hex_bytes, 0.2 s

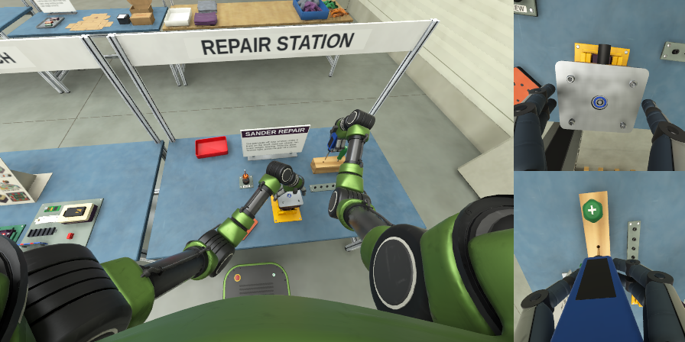R 387 721 601, -2 100 -1, 10 -1 -99, 35, tips 0 -27 144, 12 25 145, -12 25 146. L 153 795 358, 0 100 0, 99 0 12, 125, tips 0 72 146, 12 -70 147, -12 -70 147. Base. Head -4 58. Camera 944, 0 85 53, 100 0 0

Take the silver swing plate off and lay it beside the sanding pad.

800800800800800800D748008008008008008008008008008008008008008008002728007708018008A18018008A1801800800800800800
